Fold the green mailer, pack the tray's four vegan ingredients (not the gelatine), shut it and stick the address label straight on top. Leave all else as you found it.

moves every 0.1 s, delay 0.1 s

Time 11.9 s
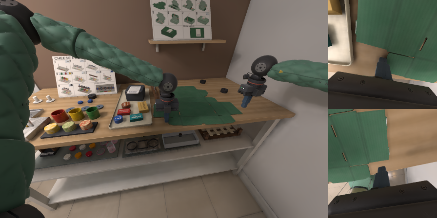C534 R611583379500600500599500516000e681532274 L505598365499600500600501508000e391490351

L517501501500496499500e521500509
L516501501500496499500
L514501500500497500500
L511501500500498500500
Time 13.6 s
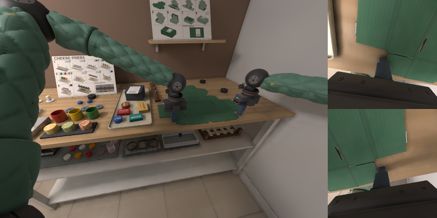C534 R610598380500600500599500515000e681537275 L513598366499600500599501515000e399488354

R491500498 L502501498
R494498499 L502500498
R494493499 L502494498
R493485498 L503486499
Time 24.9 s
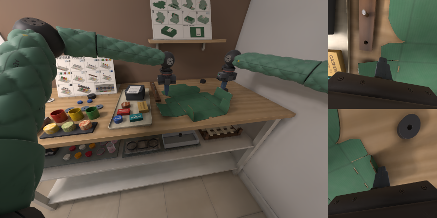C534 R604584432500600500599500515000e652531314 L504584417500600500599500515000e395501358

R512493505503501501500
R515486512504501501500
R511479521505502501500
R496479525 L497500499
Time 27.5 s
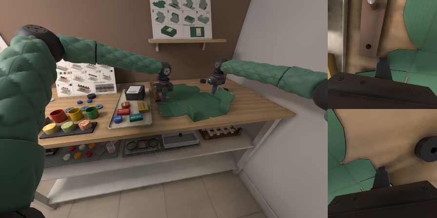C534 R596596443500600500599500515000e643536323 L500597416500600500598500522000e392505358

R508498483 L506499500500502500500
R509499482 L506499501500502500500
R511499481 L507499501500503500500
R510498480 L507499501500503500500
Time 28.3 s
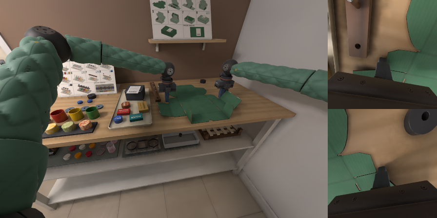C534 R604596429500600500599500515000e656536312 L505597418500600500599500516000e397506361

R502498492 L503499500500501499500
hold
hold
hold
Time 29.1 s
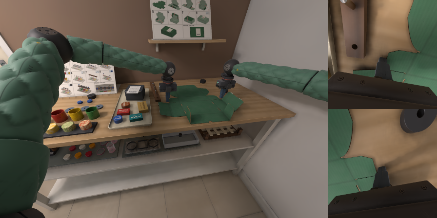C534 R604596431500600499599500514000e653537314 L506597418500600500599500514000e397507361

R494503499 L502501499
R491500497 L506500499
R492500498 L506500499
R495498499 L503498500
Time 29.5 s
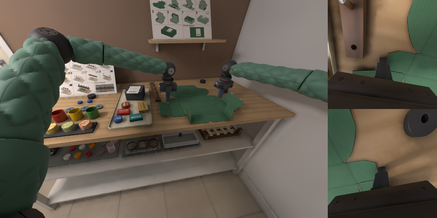C534 R603597432500600500599500513000e653536315 L507597419500600500599500514000e398507362

R494492499 L503493500
R494485499 L504485500e508498502
R491479498 L506479499
R489478497 L508477499
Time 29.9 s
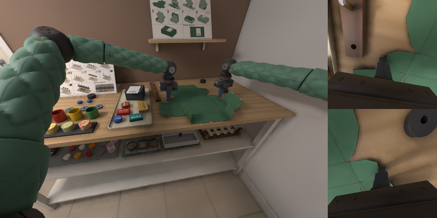C534 R602594431501600500599499513000e652534314 L507594418499600500599501514000e399504361

R488480497 L510480500
R489486498 L509486500
R500496500 L498497499
R511508501 L487508498
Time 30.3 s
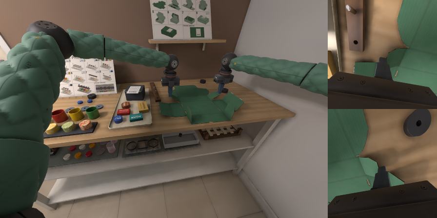C534 R599587431501600500599499514000e651532315 L510587419499600500599501514000e400503361

R514518501 L484518498e493512503
R509521500 L489522497e498511504
R503518499 L496518498e503512506
R498510498 L502510499
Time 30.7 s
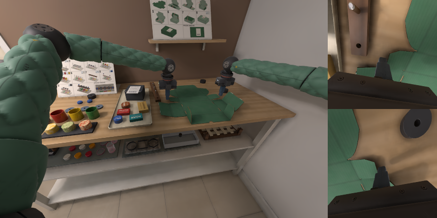C534 R604595432500600499599500514000e653536314 L505595418500600500599500514000e397506361

R493502498 L505503500
R491498498 L507498500
R492491498 L507491500
R494486498 L505486500
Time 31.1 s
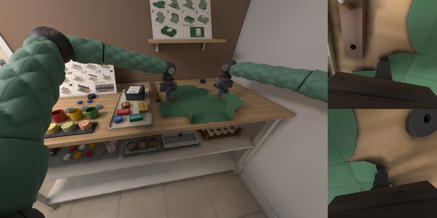C534 R602597431500600500599500514000e653536315 L507597418500600500599500514000e399506361

R491483498 L507482500
R488481498e490494508 L510481501
R483480498 L515480501
R478480497 L520480502
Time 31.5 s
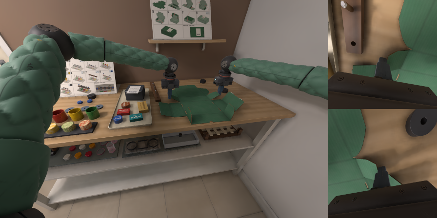C534 R599590431500600500599500514000e651532315 L510590419500600500599500514000e402503362

R473483496 L526483503e530498507
R470488495 L530488504e534499508
R467493495 L532494503
R467500495 L531500503
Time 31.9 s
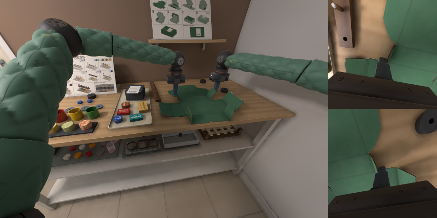C534 R587584430500600500599500514000e647529318 L522584421500600500599500514000e413501363

R471510495 L526510502
R477519496 L521519502
R485522497e491512510 L514522501e522516510
R492520498 L507521501
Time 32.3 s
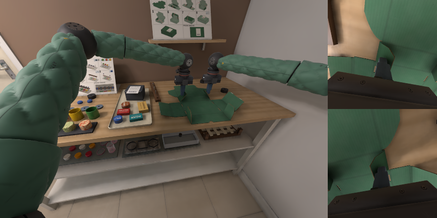C534 R576590428500600500599500514000e644532321 L533590422500600500599500514000e423505367

R496515498 L502516499
R499510498 L499510499
R500495499 L498495499
R502480499 L496481499
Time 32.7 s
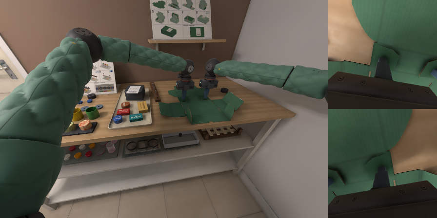C534 R575595428500600500599500514000e644533321 L534595422500600500599500514000e423507368

R508466500 L490466498e497491496
R515459501 L484459496e491487493
R518458502 L480458496e487488493
R517464498501500500535 L480464498498500500535e489495496
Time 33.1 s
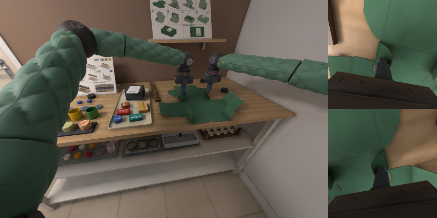C534 R580581428500600500599500514000e646527319 L529581421500600500599500514000e417499363

R513471483505500500500 L487475505488500499500e502513506
R508480465509500501500 L495485512477500497500e518530516
R507487452512500502500 L499493516472500496500e528539521
R507493445514500502500 L500497516472500496500e534542521
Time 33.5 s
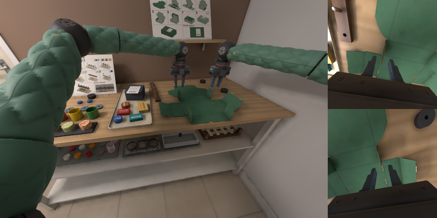C534 R585570419499600509599500514035e659524305 L525572425503597478599500514035e419506367

R507495440514500502500 L499503514473500496500e537545520
R505497440514500502500 L498506511476500497500e537544517
R504498441514500502500 L498505506485501498500
R505499442513500502500 L498502502
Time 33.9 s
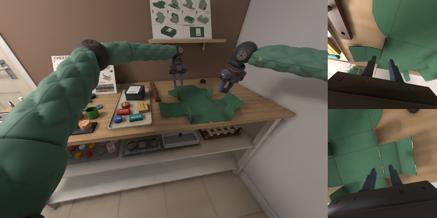C534 R588569394496595531599499513035e676527280 L524574431508582444599500514035e429520373

R505500443513499502500e527516447
R505503446512499502500e524517448
R504508458510500502500e518518458
R502511471507500502500e512515470 L499500500
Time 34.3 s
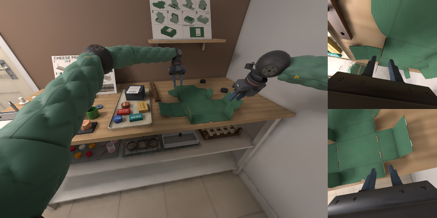C534 R591571371494587548599499514035e687534257 L524573431508582443599500513035e429520373

R500507486504500501500
hold
R498499499
hold
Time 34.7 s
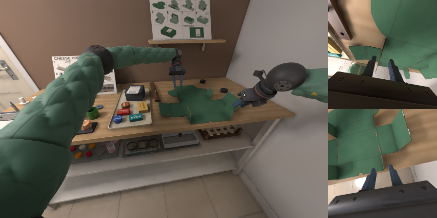C534 R591574366493584553599500514035e689536253 L524574432508581442599500513035e429520373

hold
hold
hold
L498498499
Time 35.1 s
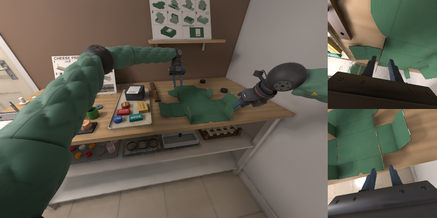C534 R591574366493584553599500514035e689536253 L524574432508582443599500513035e429520373

hold
hold
hold
R498507505502500500500 L500507493500499500500
R497516510505500500500 L502516487
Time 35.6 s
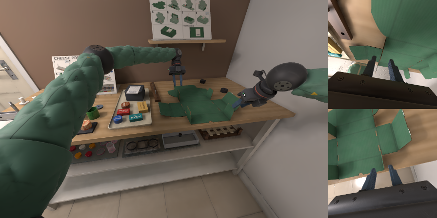C534 R591574366493584553599500514035e689537253 L524574431508582443599500513035e428521373

R496521513507499501500 L502521484
R496520514507499501500 L502520484e501511503
R497519513506500501500 L502518485e501509502
R497514511505500501497 L501514488500500500497
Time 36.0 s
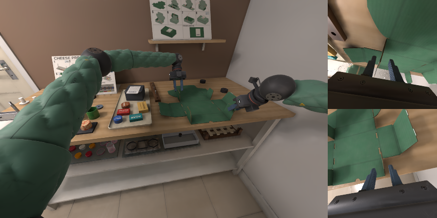C534 R590583372491579561599500514035e689541255 L526583425508581443599500514035e425523374

R497507506503500500500 L500507493
R498501501501500500497 L499501497
R499498499501500500497 L499498498500500500497
hold
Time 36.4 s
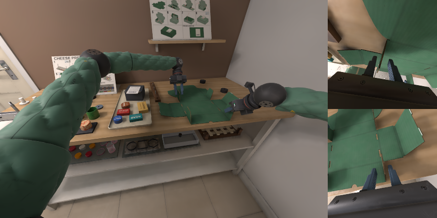C534 R590587375491577564599500514029e689543256 L526587422508581442599500514029e424524374

R499498499500500500497 L499499499500500500497
L499499500
R499498499500500500497 L499499500500500499497
hold
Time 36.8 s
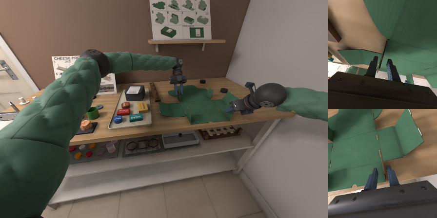C534 R590587375491577564599500514023e689543256 L526587423508581442599500514023e424524374

R499498499500500500497 L499498499500500500497
hold
R499499500500500499497 L499499499500500500497
hold
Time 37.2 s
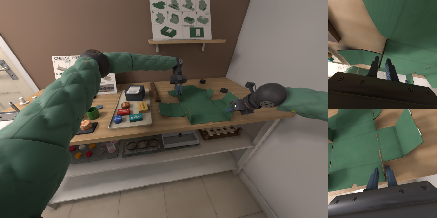C534 R590587375490577564599500514017e689543256 L526587423508581442599500514017e424524374

R498498499500500500497 L498499499500500500497
hold
R499498499500500500497 L499498499500500500497
hold
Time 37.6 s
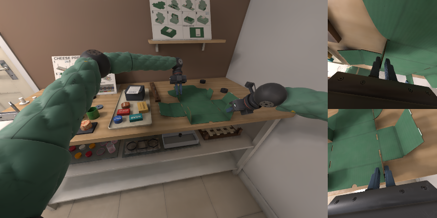C534 R590587375491577564599500514011e689543256 L526587423508581442599500514011e424524374

R499499499500500500497 L499499499500500500497
hold
R499498499500500500497 L499498499501500500497
L499498499
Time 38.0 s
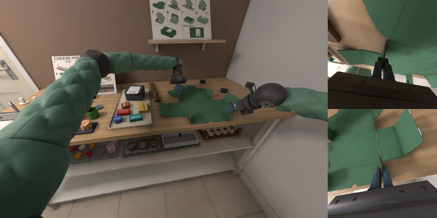C534 R590587375491577564599500514003e689543256 L526587423508581442599500514002e424524374

hold
R499498500
R499497502497500499500 L499497498504500500500
R498495505492500498500 L499496496508500501506
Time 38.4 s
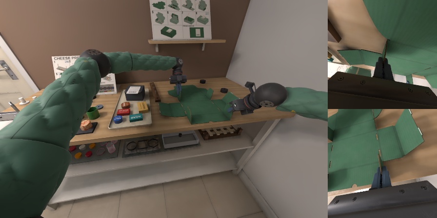C534 R590587375491578562599500514002e688542257 L526587422508583445599500514002e423523373

R497492510488501498500 L499495494512500501500
R496492513484501498500 L500494492515500501500e497482495
R496493517481500498500e481482543 L501494491517501502500e496478492
R495494519479500497500 L502494489519501502500e496478492
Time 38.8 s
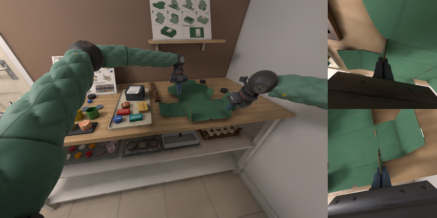C534 R589584380494591542599499515003e683536269 L526585420504593464599501515003e419513370

R495496520478501497500 L503495487521501502500e495477491
R494499520478501498506 L503496486521501501506e496476490
R494503519480501499500 L503496485522501501500
R494508519480501498500 L504497485524501502500
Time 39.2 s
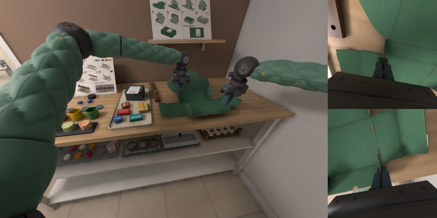C534 R589583388499600509599500515004e673529288 L527584416499600497599501516003e415500364

R494512518481501498506 L504499485524502502500
R495516515482501498500 L504500485524502502500
R495518512486501499500 L504500485525501502500e515473487
R496518509491501499500 L503501485525501503500e521473488
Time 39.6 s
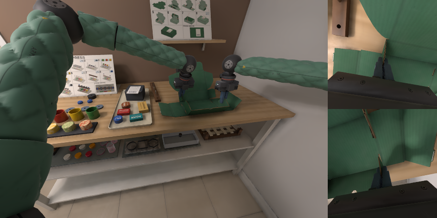C534 R588586395503598483599499515004e662528303 L528584411494594535599500516003e418485357

R497516505496502500500 L503502486524502503500e521485494
R497514504 L503503486525502503500e518500503
R497511503 L502505488524501503500e521505506
R497507502 L502505490523501503500e527503505
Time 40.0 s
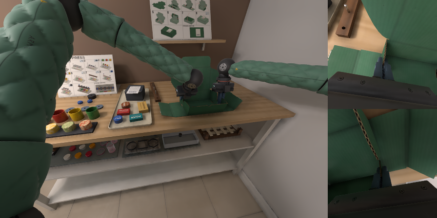C534 R587591397504598479599500515004e660530307 L528586406489575565599500516003e426481355

R498504499 L502505491521501503500e525510509
L501504492518501503500e517519514
L500503494512502501500e510518512
hold
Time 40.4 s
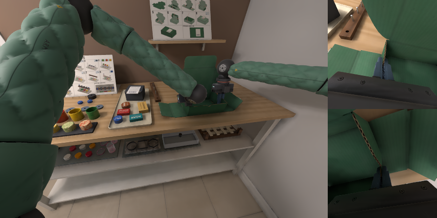C534 R587591397504598479599499515003e660530307 L529587404487559579599500516003e431484358

R498501500
hold
hold
hold
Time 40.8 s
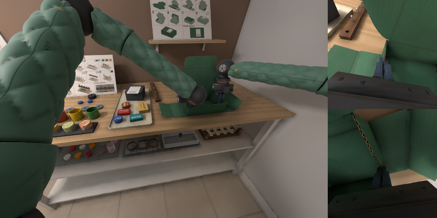C534 R587591397504598479599500515003e660531307 L529587404488559580599500515003e431484358

L501501500494498499500
R498501500 L500498502484496497500
R497502501 L500496502487498497500
R497505503 L500497500
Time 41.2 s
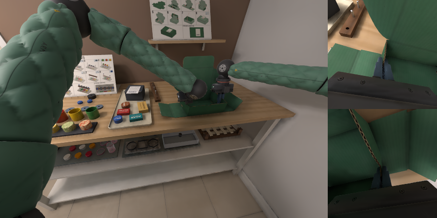C534 R587591397503598479599500514003e659531307 L529587405486571569598500519003e426486358

R497507503 L500498498
R497507503 L500499498501501500500
R497505502 L500500496506500501500e513500502
L501502495511501502500e520499501
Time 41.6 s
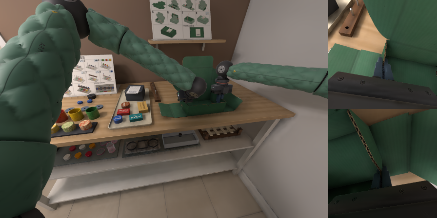C534 R587594398504598478599500515003e659532308 L529587404486569571598500519003e427485358

L501503495513503502500e520501502
L501504496513505502500
L501502498508504501500
hold
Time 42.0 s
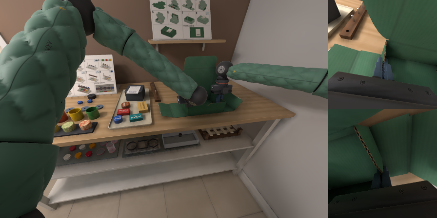C534 R587594399503598479599500514003e659532308 L529588403487558580599500516003e432484358

hold
hold
R498501500501500500519
hold
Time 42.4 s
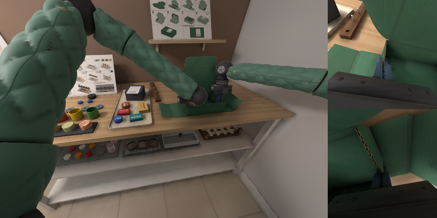C534 R587594399504598479599500515004e659532308 L529588404487558580599500516003e432484358

L500502498504502500500
hold
R499491500
R499478501502499501500e497492501
